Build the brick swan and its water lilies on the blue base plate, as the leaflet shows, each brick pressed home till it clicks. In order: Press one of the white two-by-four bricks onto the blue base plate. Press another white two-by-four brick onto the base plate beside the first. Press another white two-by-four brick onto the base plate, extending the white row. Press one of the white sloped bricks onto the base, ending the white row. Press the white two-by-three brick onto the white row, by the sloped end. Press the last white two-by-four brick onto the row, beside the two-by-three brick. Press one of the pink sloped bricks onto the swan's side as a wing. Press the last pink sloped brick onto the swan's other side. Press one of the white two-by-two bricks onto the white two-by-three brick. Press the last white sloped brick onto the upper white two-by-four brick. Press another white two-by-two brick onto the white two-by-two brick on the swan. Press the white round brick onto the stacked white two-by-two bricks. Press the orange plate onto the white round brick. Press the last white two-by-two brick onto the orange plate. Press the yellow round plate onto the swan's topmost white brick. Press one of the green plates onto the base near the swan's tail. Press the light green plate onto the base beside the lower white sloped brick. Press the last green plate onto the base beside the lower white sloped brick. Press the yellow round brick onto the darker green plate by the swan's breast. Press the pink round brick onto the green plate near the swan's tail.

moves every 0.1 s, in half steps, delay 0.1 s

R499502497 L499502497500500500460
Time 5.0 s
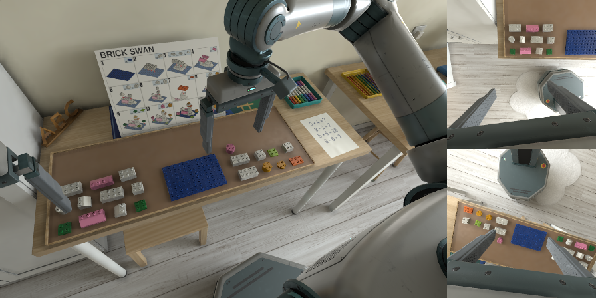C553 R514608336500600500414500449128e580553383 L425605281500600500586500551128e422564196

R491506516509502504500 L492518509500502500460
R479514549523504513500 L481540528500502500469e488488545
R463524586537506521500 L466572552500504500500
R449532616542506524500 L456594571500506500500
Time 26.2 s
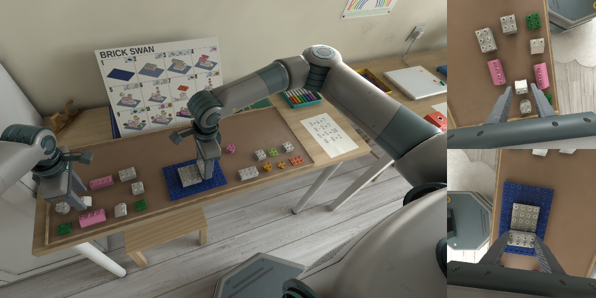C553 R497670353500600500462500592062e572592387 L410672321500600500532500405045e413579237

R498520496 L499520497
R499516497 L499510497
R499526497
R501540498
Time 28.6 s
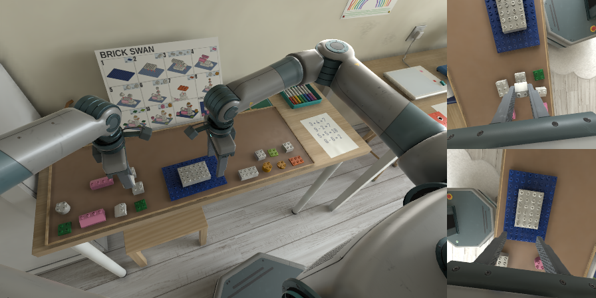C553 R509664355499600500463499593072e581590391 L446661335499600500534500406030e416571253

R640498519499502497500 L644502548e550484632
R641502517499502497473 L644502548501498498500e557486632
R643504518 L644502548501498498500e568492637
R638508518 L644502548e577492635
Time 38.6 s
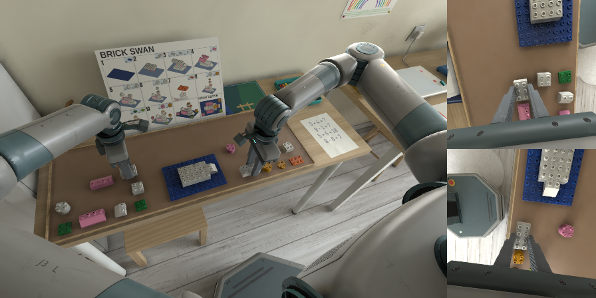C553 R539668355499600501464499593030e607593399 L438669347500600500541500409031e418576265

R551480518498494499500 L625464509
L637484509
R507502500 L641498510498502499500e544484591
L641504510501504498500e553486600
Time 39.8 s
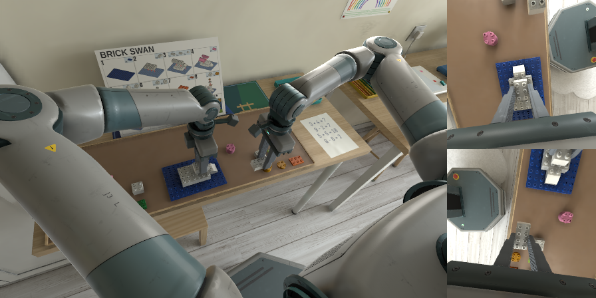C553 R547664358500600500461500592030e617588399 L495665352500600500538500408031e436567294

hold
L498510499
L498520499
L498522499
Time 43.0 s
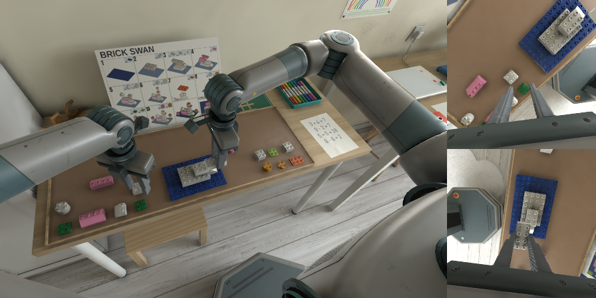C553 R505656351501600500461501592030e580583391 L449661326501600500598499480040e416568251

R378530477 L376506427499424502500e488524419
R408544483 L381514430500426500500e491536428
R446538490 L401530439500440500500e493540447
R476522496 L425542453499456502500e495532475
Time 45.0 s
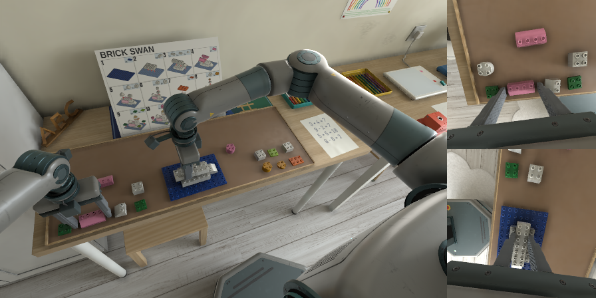C553 R483668347499600500462500593031e560592379 L420675309500600500592500540077e413581226

R501504498
R499500497
hold
hold
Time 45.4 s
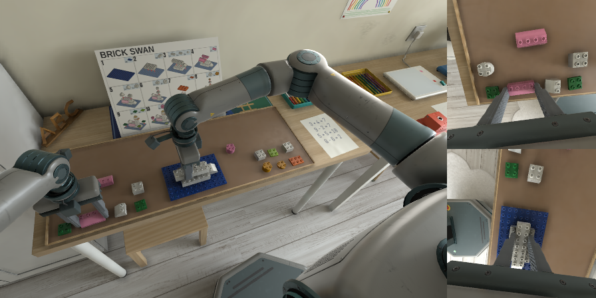C553 R483668347499600500462500593030e560592380 L420675309500600500592500540062e413581226

hold
hold
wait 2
R502500497500500500510 L503472499
L511440502
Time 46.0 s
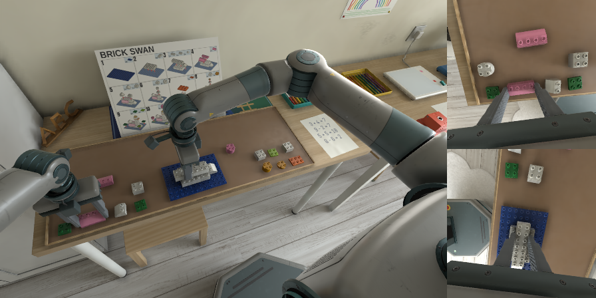C553 R483668347500600500462500593031e560592379 L420675309500600500592500540062e413581226

L533410513e505454525
R501494498 L558406521
R507472500 L587426536
R520448506 L609454543498502499500
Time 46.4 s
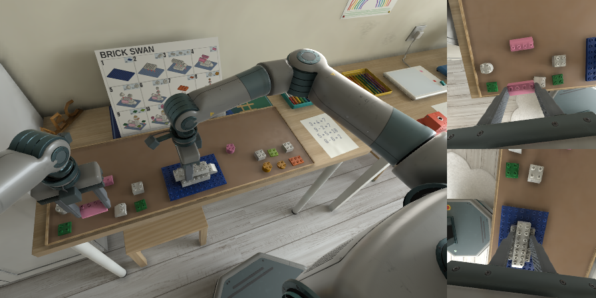C553 R484668347500600500462500593040e560592380 L426660312499600501592500540062e413576226

R556446521500498500500 L622482548e511464612
R593458537 L627494551e517464623
R622480548 L629500552e522466630
R632492552499498497500 L630502555501502498500e529472634
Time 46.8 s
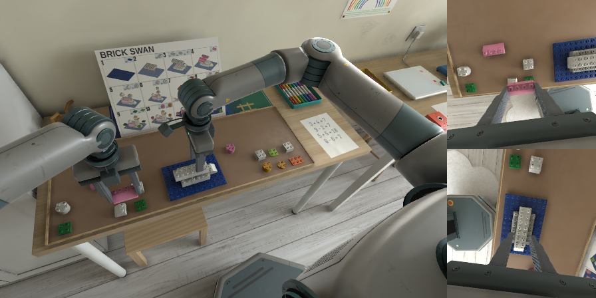C553 R495659352499600500461499592040e568586385 L447656321499600500592501539062e415569240

R633500550499498497500 L629502552e537476637
R633502550499496497505 L627504551e546478641
R634502549 L627506551e553482641
R636502550 L624514549e559490640
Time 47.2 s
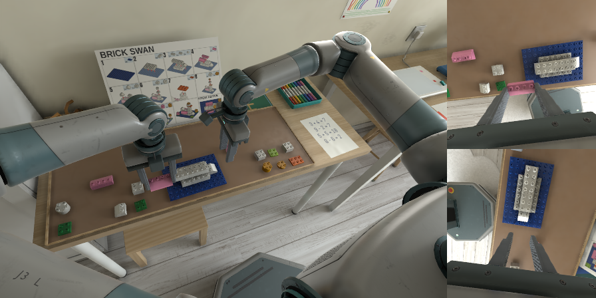C553 R518658362499600500460499592045e591585395 L470656331499600500592501538062e420565261

R636510550499498497500 L605528541
R627522548 L577540529
R600542538 L543536515
R569554523501498498500e587534501
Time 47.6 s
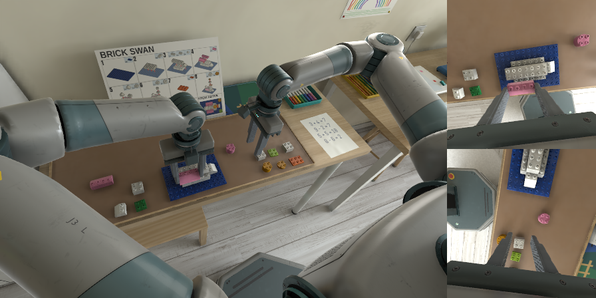C553 R541661371499600500459500591045e616586399 L488661339499600499592501538062e428564281

R536544508
hold
hold
hold
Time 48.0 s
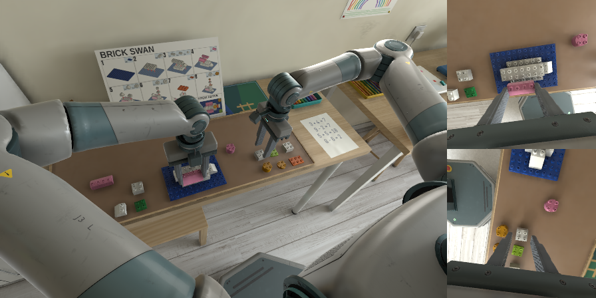C553 R548667373499600500458500591045e626590400 L489662339500600500592500538062e429566282

hold
hold
hold
R499502497
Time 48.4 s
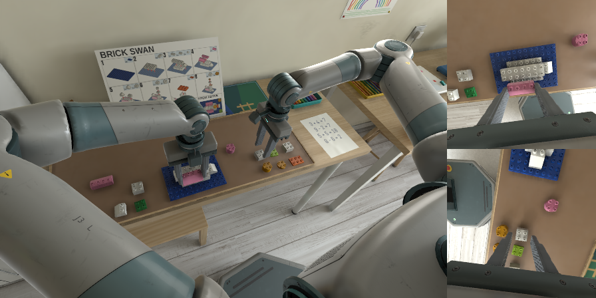C553 R548667374500600500458500591045e626590400 L489662339500600500592500538062e429566283

L498502499
hold
hold
hold
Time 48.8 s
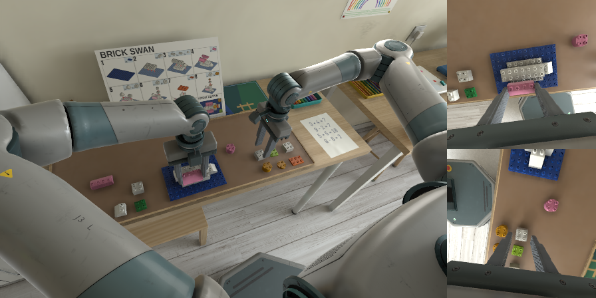C553 R548667374500600500458500591045e626590400 L489662339500600500592500538062e429566283

L497516501
L496528502
L496534502
L499528502
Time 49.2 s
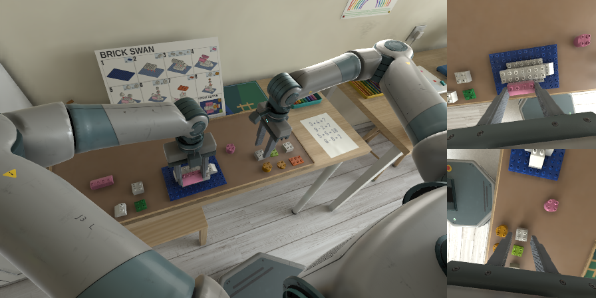C553 R548667374500600500458500591045e626590400 L488665340500600500592500538062e429567283

L500520500
L499516497
L498520496
L498526496
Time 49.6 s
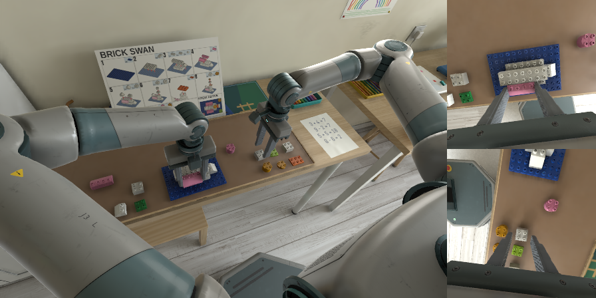C553 R548667374500600500458500591045e626590400 L488668340500600500592500538062e429570284

L498526496e512510525
hold
L498514496
L498508496
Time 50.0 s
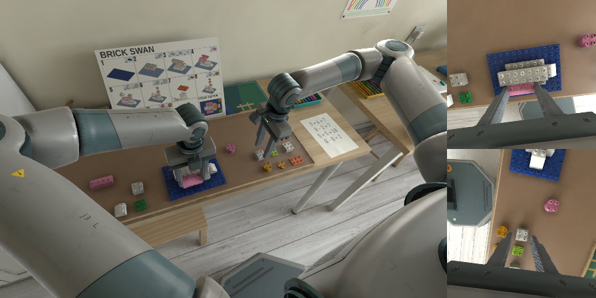C553 R548667373500600500458500591045e626590400 L488669340500600501592500538062e429570285

L498506496
hold
hold
hold
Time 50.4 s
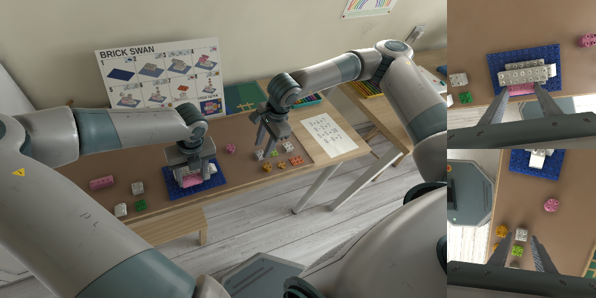C553 R548667374500600500458500591045e626590400 L488669341500600500592500538062e429569285

R529500508 L498504496500500500510
R560500522
R599500536
R616500543500498500500 L502494497
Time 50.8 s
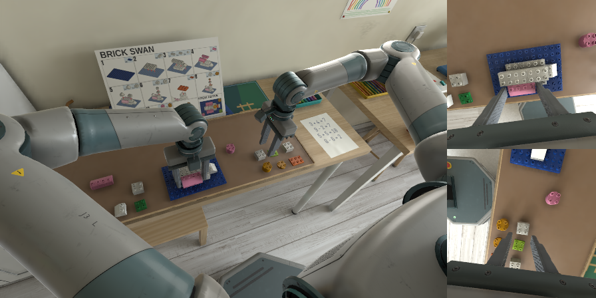C553 R554667376500600500458500591045e631590399 L488669341500600500592500538072e429570285

R615502541 L501466496
R598502534 L491438496
R562500519 L446438494
L397460495
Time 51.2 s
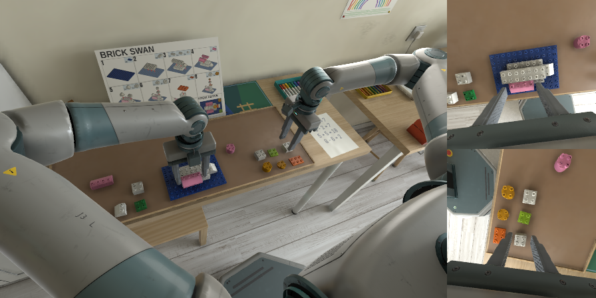C553 R573667384499600500457500590045e654591395 L488662341500600500592500538072e429567283

Re509496497 L359484493e467506436
L346496494e470514441
L346500494e476516450
L347502497499498502505e481518458
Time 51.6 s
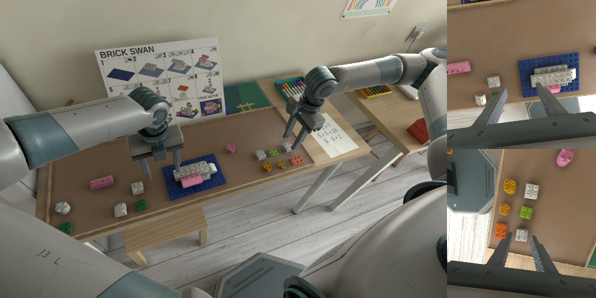C553 R575667384499600500457499590045e658590394 L464659340501600500592499538072e422566268

L347502497e485520468
L347504497e490516479
L348510495e492522487
L355520495e496522499
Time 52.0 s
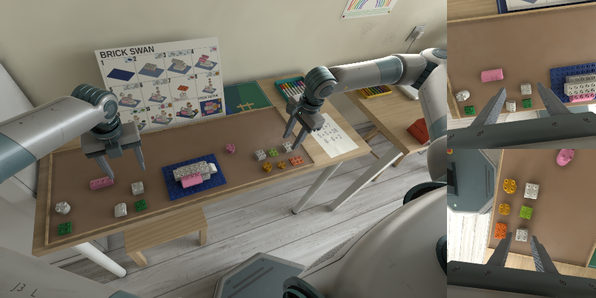C553 R575667385500600500457500590045e658590394 L438659340501600500592499539077e417570257

L382542494e499530516
R499502497 L416558495501498503500e502528528
L455548498e505522532
L483526500
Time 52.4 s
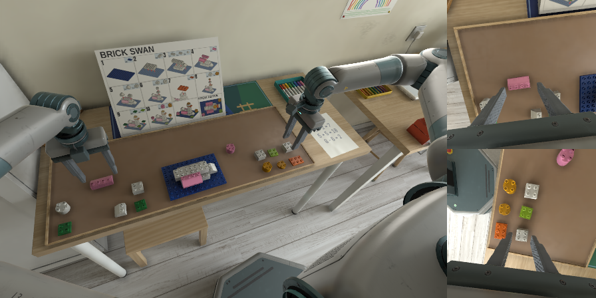C553 R575667384500600500457500590045e658590394 L418666339501600499592499540077e416575254

hold
hold
hold
hold
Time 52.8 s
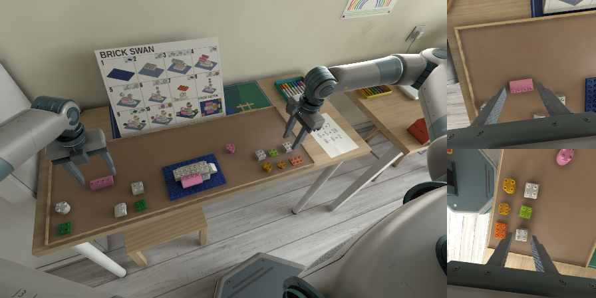C553 R575667385500600500457500590045e658590394 L417667339500600500592500540077e415576254

hold
hold
L501502496
hold
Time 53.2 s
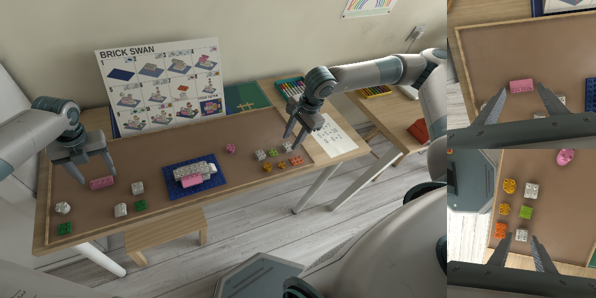C553 R575667385500600500457500590045e658590394 L417667339500600500592500540077e415576254

hold
hold
R499522497 L499524497
R499542497 L499544497
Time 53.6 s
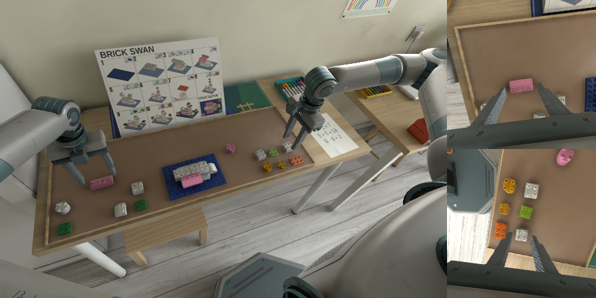C553 R575667385500600500457500590045e658590394 L417667339500600500592500540077e415576254

R499550497 L498552496
R498536499 L497538498
R498520499 L498520499
L499508497
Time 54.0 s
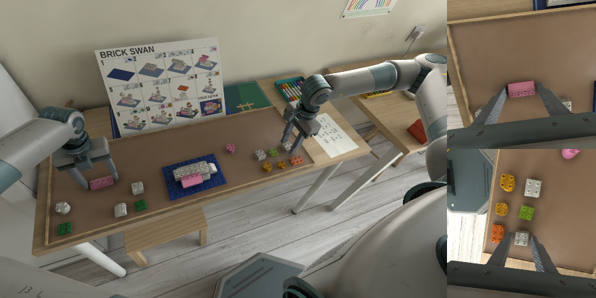C553 R575675385500600500457500590045e658594394 L417675339500600500592500540077e415580255

hold
R501500496500500500474 L501502496500500500474
L499502497
hold
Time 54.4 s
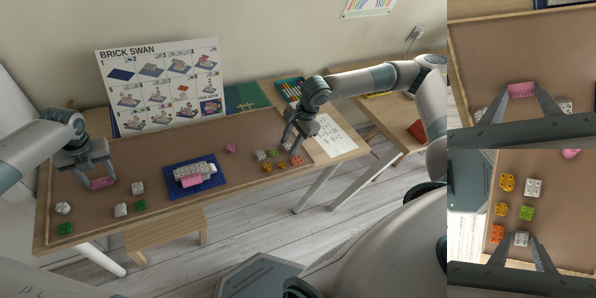C553 R575675385500600500457500590033e658594394 L417675339500600500592500540063e415580255

hold
hold
hold
R493474495 L504470498
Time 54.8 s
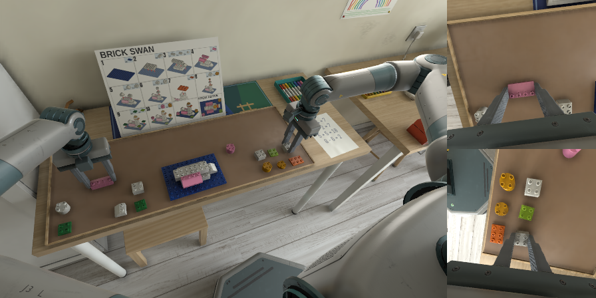C553 R575675385500600500457500590030e658594394 L417675339500600500592500540062e415580255

R484448491 L514440500
R459426482501502498500e465462512 L542414510e513452526
R436426470e436460519 L572416515e519446540
R411444460501504498500e406468523 L604438525500502500500e524454560
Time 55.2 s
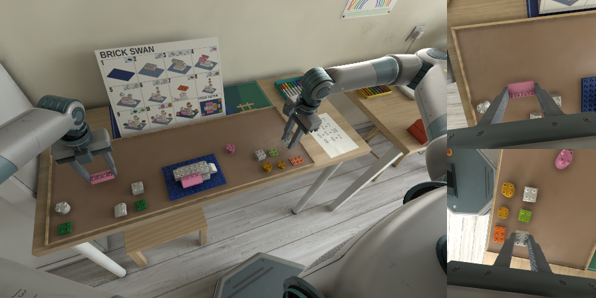C553 R571666383500600500458500591030e655591394 L421665340500600500592500540062e415577254

R395468455500504500500e392484523 L623466529e529466578
R388488452500504500500e383496519 L634488534e532478590
R386496453499504502500e384502513 L637498534e537484598
R399500457499504502500e398504507 L637502534e542488602
